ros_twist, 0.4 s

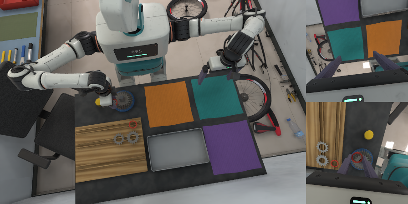R 323 -163 99, 0 -1 -100, -100 0 0, 44. L 329 339 218, 0 0 -100, 0 -100 0, 128. Base. Camera 635 23 939, -32 2 -95, 15 99 -3

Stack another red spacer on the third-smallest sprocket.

right_twist: {linear: {x: -0.069, y: 0.085, z: -0.027}, angular: {x: -0.02, y: -0.01, z: 0.02}}
right_gripper: {position: 0.032}
left_twist: {linear: {x: 0.000, y: 0.000, z: 0.000}, angular: {x: 0.00, y: 0.00, z: 0.00}}
left_gripper: {position: 0.128}
cmd_vel: {linear: {x: 0.000, y: 0.000}, angular: {z: 0.000}}
